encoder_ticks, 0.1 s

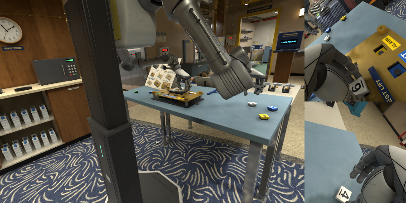R joints 7 33 -23 106 -1 -84 70, 558 -393 930, 0 1 -100, 76 -65 -1, 44, tips 14 21 134, 26 81 136, 7 81 135, -11 43 72. L joints 31 31 -60 112 53 -61 -20, 459 -7 917, 0 1 -100, 0 100 1, 27, tips 15 -30 134, 26 -72 135, 6 -73 135, -11 -46 60. Torso joints 917. Base. Camera -352 -622 1196, 61 72 -33, 74 -66 -9
2123,2423,1790,3257,2034,1091,2839,44,14,21,134,26,81,136,7,81,135,-11,43,72,2400,2396,1360,3319,2657,1350,1821,27,15,-30,134,26,-72,135,6,-73,135,-11,-46,60,917,0,0,2048

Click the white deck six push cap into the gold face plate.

2120,2422,1794,3225,2027,1116,2844,44,14,21,134,26,81,136,7,81,135,-11,43,72,2400,2396,1360,3320,2657,1350,1821,12,17,-50,128,24,-61,132,6,-63,132,-12,-46,60,917,0,0,2048
